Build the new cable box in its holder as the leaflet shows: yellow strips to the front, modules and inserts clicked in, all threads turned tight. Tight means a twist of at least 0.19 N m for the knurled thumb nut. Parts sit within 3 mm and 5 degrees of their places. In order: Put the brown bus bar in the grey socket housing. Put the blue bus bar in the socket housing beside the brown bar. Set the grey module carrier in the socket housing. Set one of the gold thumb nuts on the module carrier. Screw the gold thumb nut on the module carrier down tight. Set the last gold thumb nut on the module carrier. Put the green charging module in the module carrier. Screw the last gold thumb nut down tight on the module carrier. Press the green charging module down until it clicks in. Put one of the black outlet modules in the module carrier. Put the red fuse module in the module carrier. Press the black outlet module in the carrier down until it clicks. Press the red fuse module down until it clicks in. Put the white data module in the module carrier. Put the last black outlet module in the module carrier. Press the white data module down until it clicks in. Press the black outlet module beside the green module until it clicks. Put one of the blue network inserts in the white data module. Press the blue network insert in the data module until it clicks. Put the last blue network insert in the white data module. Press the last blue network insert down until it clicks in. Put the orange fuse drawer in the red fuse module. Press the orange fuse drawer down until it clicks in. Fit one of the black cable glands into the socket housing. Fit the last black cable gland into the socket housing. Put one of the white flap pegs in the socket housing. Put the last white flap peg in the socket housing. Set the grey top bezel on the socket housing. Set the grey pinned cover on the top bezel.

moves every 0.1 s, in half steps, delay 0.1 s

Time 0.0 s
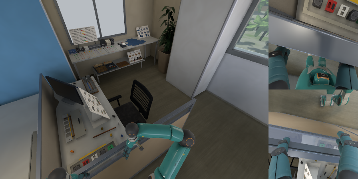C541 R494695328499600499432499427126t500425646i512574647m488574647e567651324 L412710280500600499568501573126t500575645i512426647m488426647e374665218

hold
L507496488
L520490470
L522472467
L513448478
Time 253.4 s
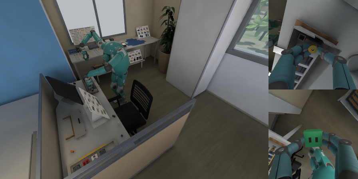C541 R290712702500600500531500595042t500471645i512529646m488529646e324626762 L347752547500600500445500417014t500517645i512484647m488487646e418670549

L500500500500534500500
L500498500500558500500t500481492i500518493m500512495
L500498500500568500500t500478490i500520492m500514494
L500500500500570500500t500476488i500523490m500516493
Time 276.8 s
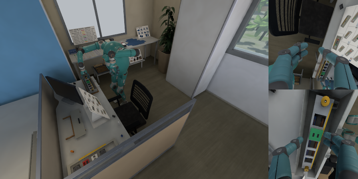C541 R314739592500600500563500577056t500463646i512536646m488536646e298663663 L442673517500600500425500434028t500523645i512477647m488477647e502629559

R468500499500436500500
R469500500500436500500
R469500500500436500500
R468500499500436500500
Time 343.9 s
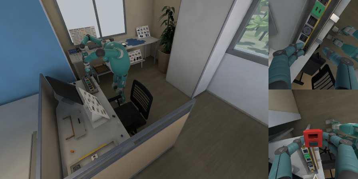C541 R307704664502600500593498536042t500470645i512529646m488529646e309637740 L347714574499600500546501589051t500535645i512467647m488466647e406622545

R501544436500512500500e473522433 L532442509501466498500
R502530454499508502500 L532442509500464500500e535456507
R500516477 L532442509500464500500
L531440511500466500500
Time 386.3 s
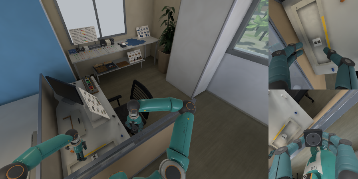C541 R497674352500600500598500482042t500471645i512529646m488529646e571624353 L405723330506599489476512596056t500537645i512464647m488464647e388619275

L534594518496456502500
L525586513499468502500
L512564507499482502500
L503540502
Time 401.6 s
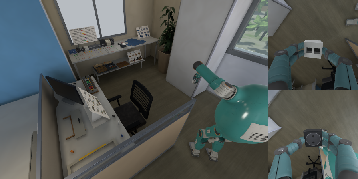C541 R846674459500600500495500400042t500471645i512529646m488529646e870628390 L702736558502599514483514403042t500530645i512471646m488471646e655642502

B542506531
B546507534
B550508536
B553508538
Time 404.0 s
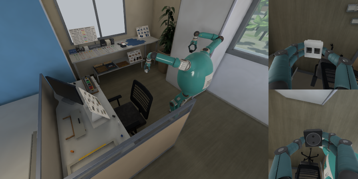C541 R712674677500600500571500430042t500471645i512529646m488529646e780628649 L542736636491599511561514422042t500530645i512471646m488471646e553642563

B553508539
B550507537
B546507534
B542507530
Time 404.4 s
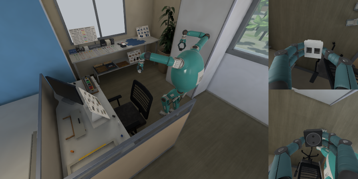C541 R680674697500600500579500439042t500471645i512529646m488529646e750628677 L516736635490599510570514430042t500530645i512471646m488471646e536642564

B538506527
B534504525
B529503521
B524503518
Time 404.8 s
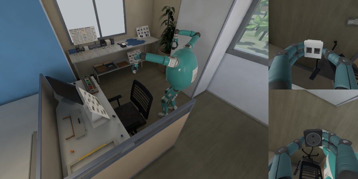C541 R655674708500600500584500446042t500471645i512529646m488529646e727628695 L497736632489599509576514437042t500530645i512471646m488471646e523642564

B519503514
B514502510
B510501507
hold
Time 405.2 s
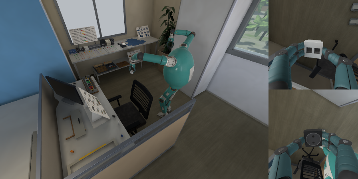C541 R642674713500600500587500450042t500471645i512529646m488529646e715628703 L487736630489599508579514440042t500530645i512471646m488471646e517642563

B502500502
B504498502
B508496505
B512494508
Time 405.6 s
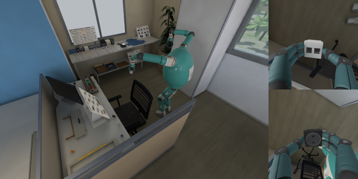C541 R640674714500600500587500451042t500471645i512529646m488530646e712628705 L486736629488599508579514441042t500530645i512471646m488471646e515642563

B516492510
B519490512
B522488514
B525487516
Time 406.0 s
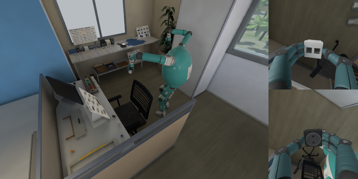C541 R633674721500600500589500453042t500471645i512529646m488530646e706628714 L481736632488599508581514443042t500530645i512471646m488471646e513642566

B528485518
B532484521
B536482523
B539480525
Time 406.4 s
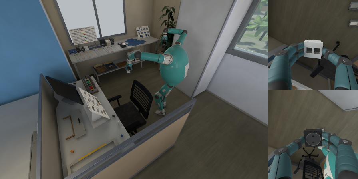C541 R619674733500600500591500458042t500471645i512529646m488530646e692628730 L473736636488599507584514448042t500530645i512471646m488471646e509642572

B541479527
B544478529
B546477530
B549475531
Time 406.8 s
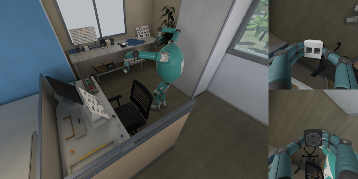C541 R598674750500600500594500466042t500471645i512529646m488530646e671628753 L461736640487599506588514455042t500530645i512471646m488471646e501642580

B552474533
B554473535
B556472536
B559471538
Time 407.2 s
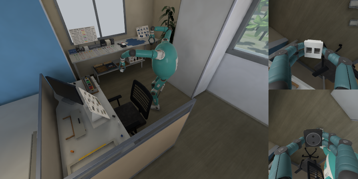C541 R570674768500600500597500476042t500471645i512529646m488530646e643628778 L445736645486599505592514464042t500530645i512471646m488471646e491642589

B559471538
B561470540
B562469540
B564469541
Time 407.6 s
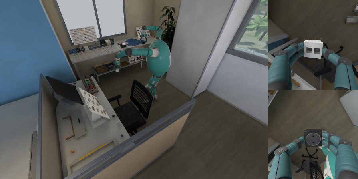C541 R536674785500600500599500488042t500471645i512529646m488530646e607628803 L426736648486599503596514476042t500530645i512471646m488471646e479642597

B565468542
B566468542
B566468542
B566468542
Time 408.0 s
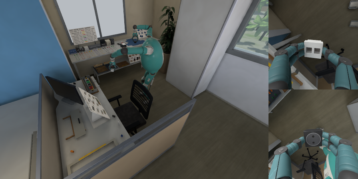C541 R496674798500600500600500501042t500471645i512529646m488530646e564628826 L405736648486599501598514488042t500530645i512471646m488471646e464642605

B566467543
B567467543
B566468542
B566468542
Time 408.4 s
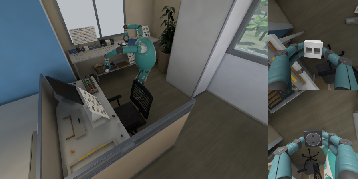C541 R454674807500600500599500514042t500471645i512529646m488530646e518628843 L384736646486599499599514501042t500530645i512471646m488471646e448642611

B564468542
B563469541
B563469540
B562469540
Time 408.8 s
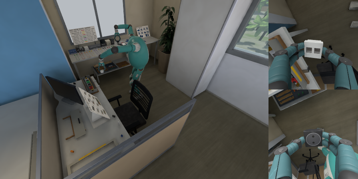C541 R413674810500600500596500527042t500471645i512529646m488530646e471628854 L364736641486599497598514514042t500530645i512471646m488471646e432642615

B560470539
B559471538
B557472537
B554473535
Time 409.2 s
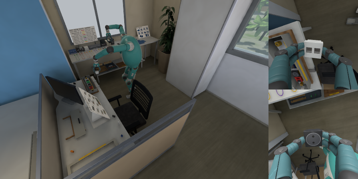C541 R373674808500600500592500538042t500471645i512529646m488530646e426628859 L345736634486599496595514526042t500530645i512471646m488471646e416642617

B553474534
B550475532
B548476531
B544477529
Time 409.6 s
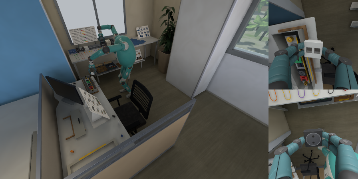C541 R340674802500600500588500548042t500471645i512529646m488530646e387628858 L330736626487599494592514536042t500530645i512471646m488471646e402642616

B542478527
B539480525
B536482523
B533483521
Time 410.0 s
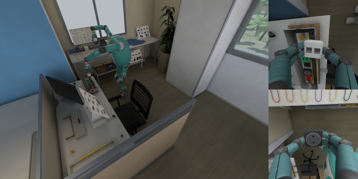C541 R313674795500600500584500555042t500471645i512529646m488530646e355628855 L318736619487599493589514544042t500530645i512471646m488471646e391642615

B529485519
B526487517
B523488515
B519490513
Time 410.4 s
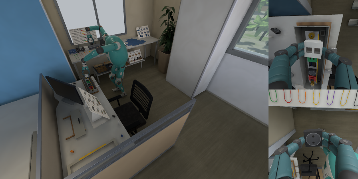C541 R295674788500600500580500560042t500471645i512529646m488530646e333628851 L311736613488599493586514549042t500530645i512471646m488471646e384642614

B516491511
B513493508
B509495505
B505498503
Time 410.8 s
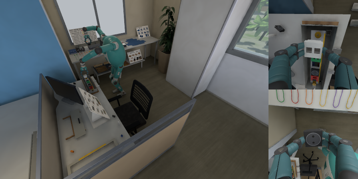C541 R285674784500600500578500563042t500471645i512529646m488530646e321628848 L306736610488599492584514552042t500530645i512471646m488471646e379642613

hold
hold
hold
hold
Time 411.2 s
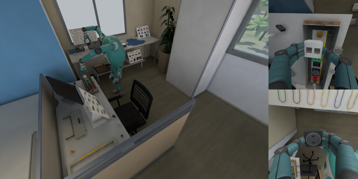C541 R283674783500600500578500563042t500471645i512529646m488530646e319628847 L306736609488599492584514552042t500530645i512471646m488471646e379642613

hold
hold
hold
L523514481500498500500
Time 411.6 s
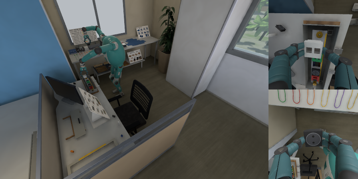C541 R283674783500600500578500563042t500471645i512529646m488530646e319628847 L306736609488599492584514552042t500530645i512471646m488471646e379642613

L543528467
L534542474
L511546490
L500530500
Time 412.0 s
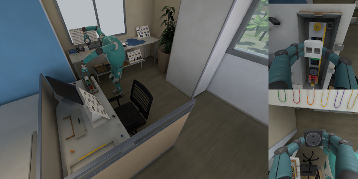C541 R283674783500600500578500563042t500471645i512529646m488530646e319628847 L312741604488599492584514553042t500530645i512471646m488471646e383645610

L499508502
hold
hold
hold
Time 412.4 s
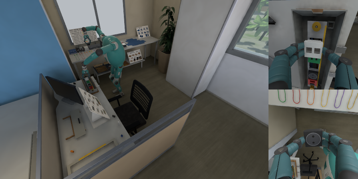C541 R283674783500600500578500563042t500471645i512529646m488530646e319628847 L312745604488599492584514553042t500530645i512471646m488471646e382647610

hold
hold
L501508503504498498500
L501516505508498495500
L501516503
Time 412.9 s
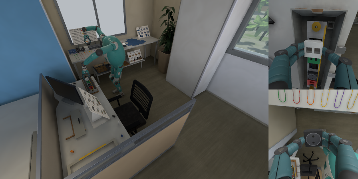C541 R283674783500600500578500563042t500471645i512529646m488530646e319628847 L312747605490599494583512554042t500530645i512471646m488471646e382648610

L500512500
L499510502
L500510500
L500508500
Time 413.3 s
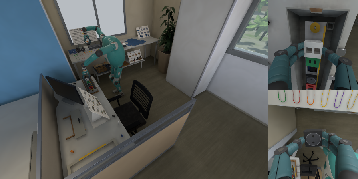C541 R283674783500600500578500563042t500471645i512529646m488530646e319628847 L312749605490599495583511554042t500530645i512471646m488471646e381651611

L500508500
hold
hold
hold
L500504500
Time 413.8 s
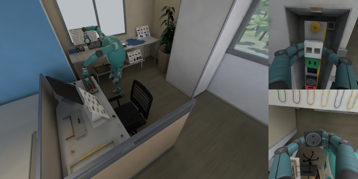C541 R283674783500600500578500563042t500471645i512529646m488530646e319628847 L312751605490599495583511554042t500530645i512471646m488471646e380652611

L500510500
hold
hold
hold
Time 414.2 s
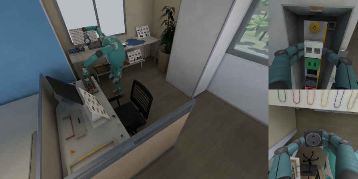C541 R283674783500600500578500563042t500471645i512529646m488530646e319628847 L312752605490599495583511554042t500530645i512471646m488471646e380653611

L500500500t500485496i500512497m500512498
Lt500501500i500501500m500501500
Lt500501500i500499500m500499500
Lt500502500i500497500m500497500
Lt500502500i500497500m500497500
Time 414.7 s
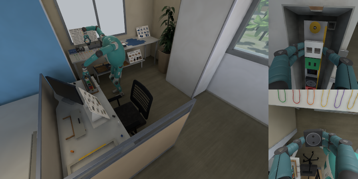C541 R283674783500600500578500563042t500471645i512529646m488530646e319628847 L312752605490599495583511554046t500532645i512469646m488469646e380653611

hold
Li500498500
Lt500501500m500499500
Lt500501500m500499500
Lt500501500
Lt500501500m500499500
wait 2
L498500499504500489500
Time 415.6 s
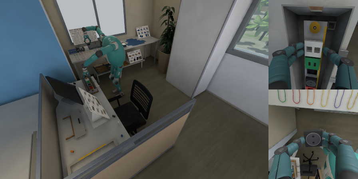C541 R283674783500600500578500563042t500471645i512529646m488530646e319628847 L312752605490599495583511554052t500535645i512466646m488466646e380653611

L498502499510500480500
L498502499508500486500
L500500500503500495500
hold
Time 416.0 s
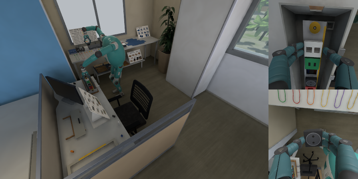C541 R283674783500600500578500563042t500471645i512529646m488530646e319628847 L312752605500600500584500554052t500535645i512466646m488466646e376656613

hold
Lt500496500i500504500m500504500
Lt500495500i500505500m500505500
hold
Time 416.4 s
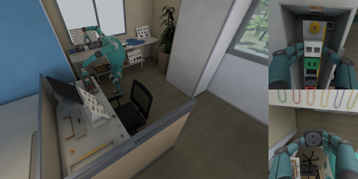C541 R283674783500600500578500563042t500471645i512529646m488530646e319628847 L312752605500600500584500554049t500533645i512468646m488467646e376656613

Lt500496500i500500501m500501500
Lt500490498i500507499m500507499
Lt500480494i500516496m500516496
Lt500472489i500524492m500524493
Li500523493m500523493
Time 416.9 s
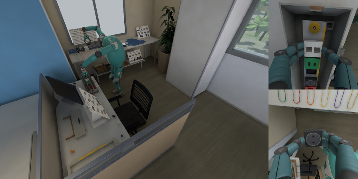C541 R283674783500600500578500563042t500471645i512529646m488530646e319628847 L312752605500600500584500554043t500530645i512470647m488469646e376656613

Lt500472489i500524493m500524493
hold
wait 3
L500508500
L500516500
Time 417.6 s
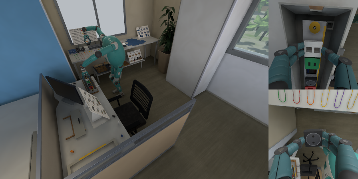C541 R283674783500600500578500563042t500471645i512529646m488530646e319628847 L312752605500600500584500554042t500529645i512470646m488470646e376656613

L500520500
L500524500
hold
hold
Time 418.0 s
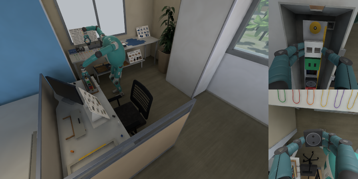C541 R284674784500600500578500563042t500471645i512529646m488530646e319628847 L312753605500600500584501554042t500530644i512471646m488471646e376657614

hold
hold
L502510501
L502502501
L502496501
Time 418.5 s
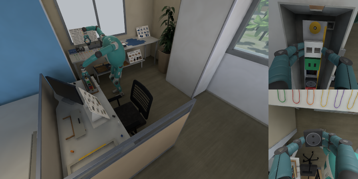C541 R283675783500600500578500563042t500471645i512529646m488530646e319628847 L312753605500600500584500554042t500529644i512471646m488470646e376657614

L502492501
hold
L500494500
hold
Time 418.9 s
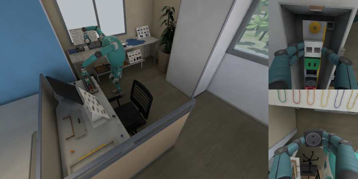C541 R283674783500600500578500563042t500471645i512529646m488530646e319629847 L312752605500600500584500554042t500529644i512470646m488470646e376656613

hold
Lt500478493i500518495m500518495
Lt500492498i500506499m500506499
Lt500501500i500499500m500499500
Lt500502500i500498500m500498500
Lt500502500i500497500m500497500
hold
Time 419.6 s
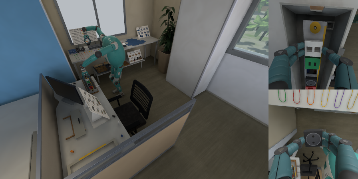C541 R283674783500600500578500563042t500471645i512529646m488530646e319628848 L312751605500600500584500554046t500532645i512469647m488469646e376656613

hold
Lt500501500
Li500499500
Lt500501500
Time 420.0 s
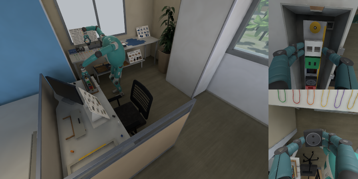C541 R283674783500600500578500563042t500471645i512529646m488530646e319628847 L312752605500600500584500554049t500533645i512467647m488467647e376656613

Lt500501500m500499500
hold
Lt500501501
R500502496 L500496500
R500514477500504500500 L500476500
R500528453500508500500 L503452499500498500500e510462494
R500542433500512500500 L515430495500490500500e523444488
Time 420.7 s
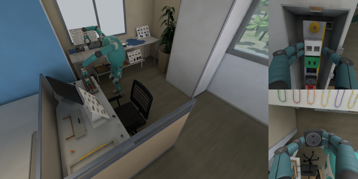C541 R283675781500600500578500562042t500471645i512529646m488530646e317628846 L312749605500600500584500554051t500535646i512467647m488466646e377654613

R501552417500516500500 L529418490500482500500e541438482
R502554410500518500500 L545424487500474500500e553442481
R502556410498518499500 L559434484503468499500e563446480
R499554411498516499500 L564440482503464499500
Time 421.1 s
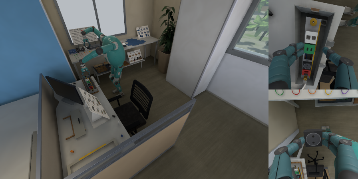C541 R283686764501600501585499553042t500471645i512529646m488530646e303629835 L318733603500600499576501564051t500535646i512467647m488466646e385641609

R501554412500516500500 L563442484500464500500
R502554410499516502500 L562440481500464500500
R502554410497516501500 L562442481501464498500
R499554411498518499500e458522410 L561442483501464498500
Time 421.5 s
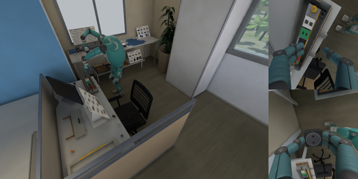C541 R283698744501600501591499541042t500471645i512529646m488530646e289633818 L332720599499600500556501583051t500535646i512467647m488466646e401631606

R498552413500518500500 L561442483501466498500
R502554410499516502500 L564442482500464500500
R503554416499516502500 L563444484501464498500
R501542431497512501500 L561442483501464498500
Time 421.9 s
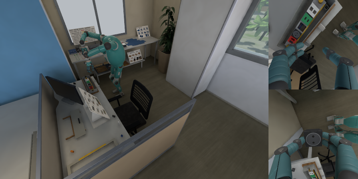C541 R283711724502600501596498529042t500471645i512529646m488530646e280639797 L346707595500600500531500595051t500535646i512467647m488466646e417625605

R499530451498508499500 L561440483500464500500
R498514476500506500500 L561442483500466500500
L561442483501466498500
L563442484501464498500
